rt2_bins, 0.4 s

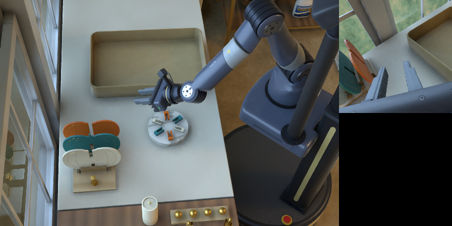R 430 428 180, 81 28 -52, 33 -94 1, 32. Base. Camera -282 1224 1673, 33 -45 -83, -79 -61 2

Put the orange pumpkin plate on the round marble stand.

0 123 184 111 125 140 196 182 128 128 128
